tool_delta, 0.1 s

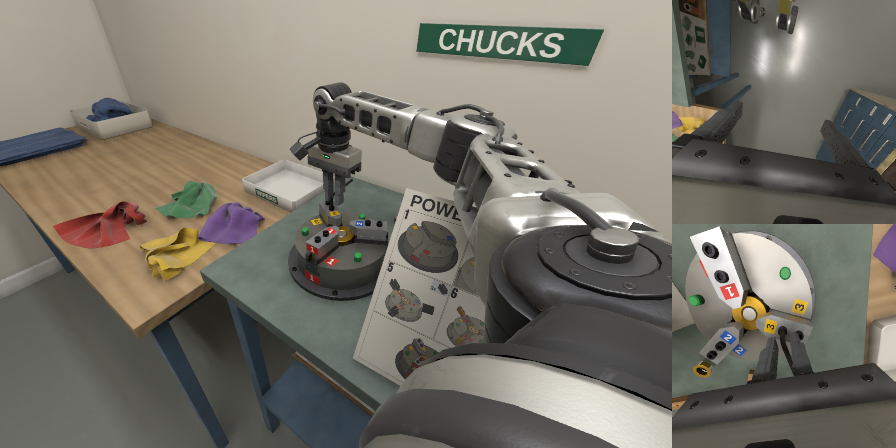R -4 359 608, 1 100 0, -78 1 63, 18. L -366 51 -45, 0 100 0, -61 0 -80, 110. Base. Head -53 36. Camera 1358, 0 58 81, 100 0 0

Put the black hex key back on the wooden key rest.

R499500499 L500500500 B500500500 E500500
